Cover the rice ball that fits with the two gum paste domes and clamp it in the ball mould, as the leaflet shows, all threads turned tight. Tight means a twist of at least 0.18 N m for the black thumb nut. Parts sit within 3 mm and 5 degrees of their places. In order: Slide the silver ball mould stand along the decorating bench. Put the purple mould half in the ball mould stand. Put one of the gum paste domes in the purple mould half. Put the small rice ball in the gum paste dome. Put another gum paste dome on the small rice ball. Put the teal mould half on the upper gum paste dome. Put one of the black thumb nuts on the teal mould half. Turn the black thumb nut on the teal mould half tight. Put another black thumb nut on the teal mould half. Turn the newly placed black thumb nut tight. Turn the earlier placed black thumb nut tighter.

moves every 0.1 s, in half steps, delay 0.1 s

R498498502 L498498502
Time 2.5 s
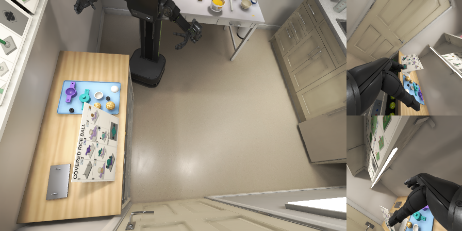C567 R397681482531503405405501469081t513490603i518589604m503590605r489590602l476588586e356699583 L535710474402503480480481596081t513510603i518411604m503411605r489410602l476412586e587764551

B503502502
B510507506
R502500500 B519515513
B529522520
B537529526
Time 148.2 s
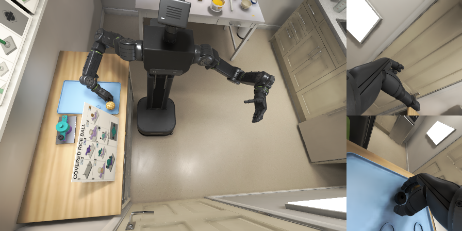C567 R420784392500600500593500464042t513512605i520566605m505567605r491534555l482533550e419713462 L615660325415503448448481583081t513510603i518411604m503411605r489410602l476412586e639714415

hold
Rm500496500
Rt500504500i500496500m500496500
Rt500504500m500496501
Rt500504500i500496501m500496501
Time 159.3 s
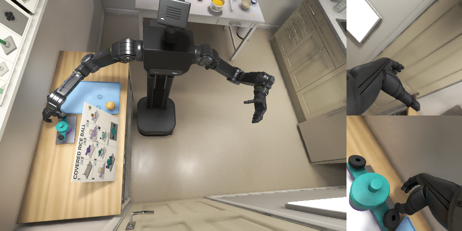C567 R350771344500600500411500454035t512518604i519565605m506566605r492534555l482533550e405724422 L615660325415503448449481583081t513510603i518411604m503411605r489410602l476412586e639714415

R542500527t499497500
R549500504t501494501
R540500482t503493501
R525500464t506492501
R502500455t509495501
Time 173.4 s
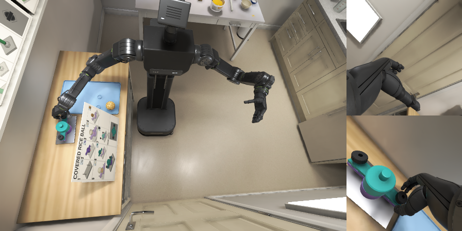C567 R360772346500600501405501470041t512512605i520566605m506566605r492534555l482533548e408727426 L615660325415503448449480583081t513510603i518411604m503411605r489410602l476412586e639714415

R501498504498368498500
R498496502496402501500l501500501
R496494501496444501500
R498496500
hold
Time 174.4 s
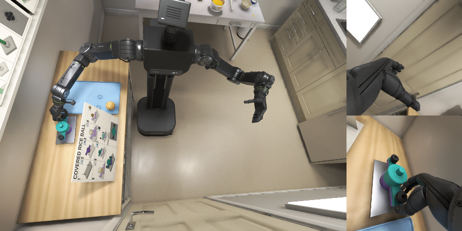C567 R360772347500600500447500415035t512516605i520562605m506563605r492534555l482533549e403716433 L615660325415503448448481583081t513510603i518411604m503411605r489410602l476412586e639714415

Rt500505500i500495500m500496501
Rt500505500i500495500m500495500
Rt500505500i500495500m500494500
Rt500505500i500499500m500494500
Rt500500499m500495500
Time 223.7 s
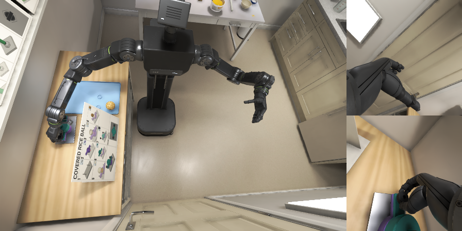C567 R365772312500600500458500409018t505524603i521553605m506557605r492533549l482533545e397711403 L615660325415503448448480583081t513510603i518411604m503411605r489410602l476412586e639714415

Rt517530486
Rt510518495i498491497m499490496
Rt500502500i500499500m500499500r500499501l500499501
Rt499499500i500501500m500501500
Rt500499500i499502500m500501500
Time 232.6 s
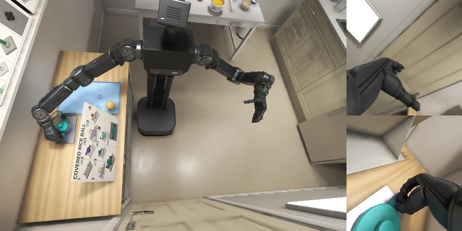C567 R364772313500600500534500406026t513519604i520557606m505559605r491534555l482533550e402712387 L615660325415503448448481583081t513510603i518411604m503411605r489410602l476412586e639714415

Rt500504500m500494500
Rt501511498i499494498m500495498r500500499l501500499
Rt502523493i498488496m499490495r500500497l501500498
Rt504532486i498484493m499485492
Rt504530487l501500498
R498498502t504531486i497483493m500484493r500500498l500500498
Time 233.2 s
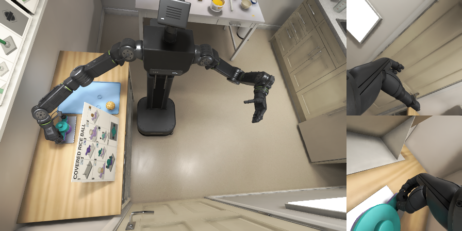C567 R364772313500600500534500406019t513523604i521554605m505555605r491534553l483533548e402712387 L615660325415503448448481583081t513510603i518411604m503411605r489410602l476412586e639714415

R496498503500522502500t504531487i497483494r500500498
R494498503502564502500m499484493r500500498l500500498
R497498504502604502500
R500498502498624500500r500500498l501501498e485508587
R500498502494622501500e502524558
R496498503494594501500t510529487m499480491r500501498l500501498
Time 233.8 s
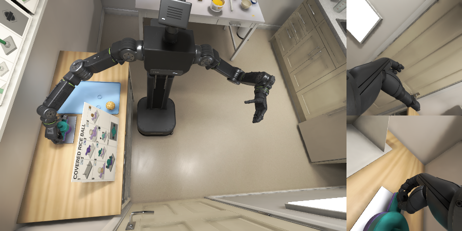C567 R364772313500600503490503401018t508524604i522552605m505558606r492534550l482533545e398712399 L616660325415503448448480583081t513510603i518411604m503411605r489410602l476412586e639714415

R491496505496564501500
R493496505498534500500t516529487m499479490r500501498
hold
Rt518529487i495486494r500501499l500501499
hold
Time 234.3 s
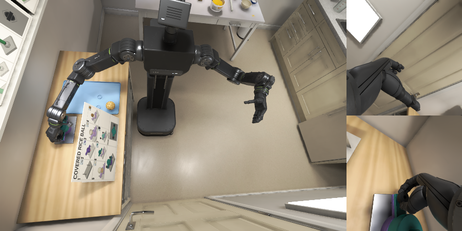C567 R364772312501600500448500415017t504525603i523550605m508558606r492535548l482534543e400716403 L615660325415503448448480583081t513510603i518411604m503411605r489410602l476412586e639714415

Rt520530486r500501499
Rt515528489m497481492
Rt508513497i497493498m498491497
Rt498500500i500499500m501500500r500499500
Rt499499500i500501500m501501500
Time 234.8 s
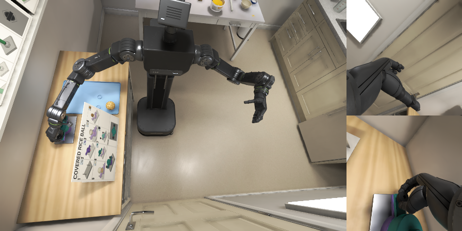C567 R364772312501600500448500415019t506524604i522552605m507558606r492536547l482535543e400716403 L615660325415503448448480583081t513510603i518411604m503411605r489410602l476412586e639714415

Rt499499500m501501500
Rt500498499i500501499m500501499
Rt500496499i500502499m500503499
Rt503491500i499510499m499509499r500500503l500500502
Rt505491501i497513499m498508499r500499503l500498504
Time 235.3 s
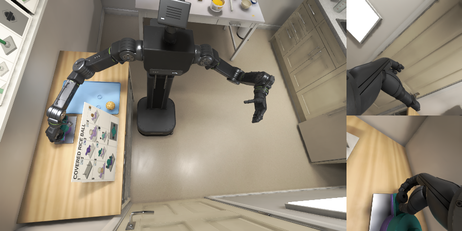C567 R364771313500600500447500415026t505520603i524556605m508562605r492535547l482535543e400716403 L615660325415503448449480583081t513510603i518411604m503411605r489410602l476412586e639714415

Rt506494501i497512500m498504500r500499506l501497504
Ri498504500m498499500r500500504l501498504
Rt503499501i499499501r500500502l500500503
Rr500500502
Rm500499500l500500502
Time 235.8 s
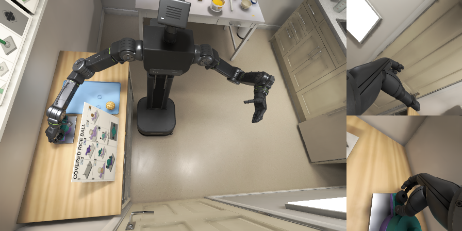C567 R363772313500600500447500415042t512513605i520567605m505566605r492534553l482533549e400716403 L615660325415503448449480583081t513510603i518411604m503411605r489410602l476412586e639714415

Ri500499500
Rr500500502
hold
R500494502
R500480502
R501458504
R501432508500498500500
R499414520500494500500
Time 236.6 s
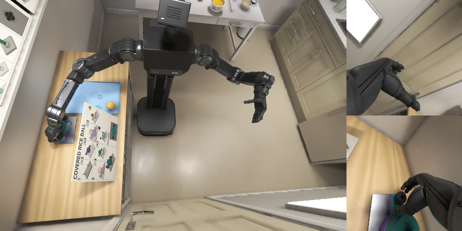C567 R363769313500600500447500415041t512513605i520566605m505566605r492534556l482533550e399715403 L615660325415503448448480583081t513510603i518411604m503411605r489410602l476412586e639714415

R500410542500488500500
R499416567500482500500
R498428587500476500500
R497438597500474500500
R495444600502474500500
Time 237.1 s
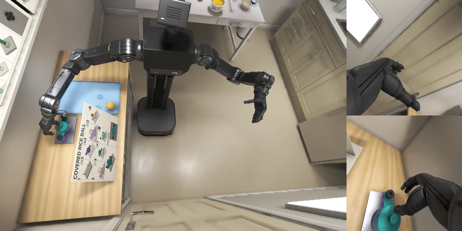C567 R363752323500600500456500410041t512513605i520566605m505566605r492534556l482533550e396709418 L615660325415503448449481584081t513510603i518411604m503411605r489410602l476412586e639714415

R494452594502476500500
R496462577502480500500
R496474557502484500500
R499484534
hold
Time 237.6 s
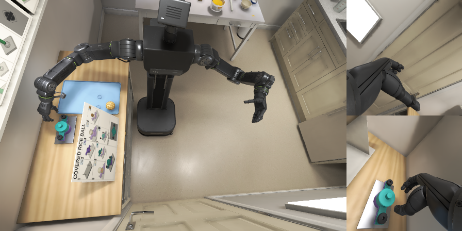C567 R362743339500600500470500405041t512513605i520566605m505566605r492534556l482533550e399711428 L615660325415503448449481583081t513510603i518411604m503411605r489410602l476412586e639714415

hold
hold
hold
hold
hold
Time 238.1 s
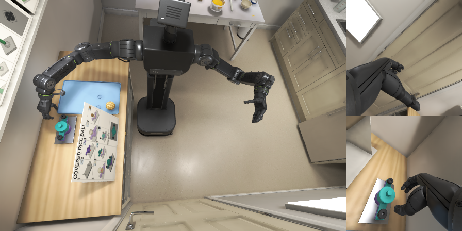C567 R362743340500600500471500404041t512513605i520566605m505566605r492534556l482533550e399711429 L615660325415503448448480583081t513510603i518411604m503411605r489410602l476412586e639714415

hold
hold
hold
hold
hold
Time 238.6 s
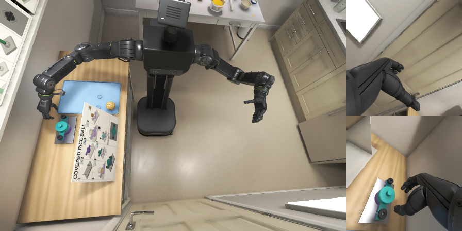C567 R362743340500600500471500404041t512513605i520566605m505566605r492534556l482533550e399711429 L615660325415503448448481583081t513510603i518411604m503411605r489410602l476412586e639714415

done
